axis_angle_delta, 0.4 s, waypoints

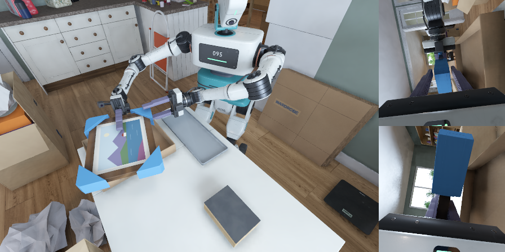R 668 -185 155, 70 72 2, 1 1 -100, 20. L 533 -159 155, 83 -56 -1, -1 1 -100, 60. Base. Camera 975 324 675, -61 -37 -70, -49 87 -3

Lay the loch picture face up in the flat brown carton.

right position: -0.1 0.1 0.4; rotation: 0.71 -0.71 0.04 1.4; gripper: 0.0
left position: -5.7 3.7 0.0; rotation: -0.62 -0.28 -0.73 0.1
base: 0.0 0.0 0.0
